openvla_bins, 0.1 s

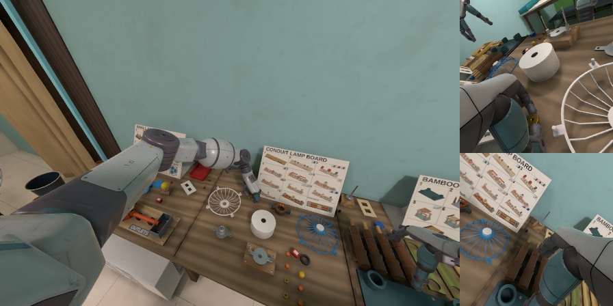R 557 335 490, -2 84 54, 34 -50 80, 119, tips 21 -14 152, 30 130 154, 6 130 154. L 119 263 893, 0 80 61, -65 -46 61, 9, tips 24 -36 133, 26 -77 135, 9 -54 87. Base. Camera 1552, 0 -80 -60

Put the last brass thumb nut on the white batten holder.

128 128 128 128 128 128 255 128 128 128 128 128 128 128 128 128 128 121 123 128 128 128 0 128 130 129 128 126 129 128 128 127 128 128 128
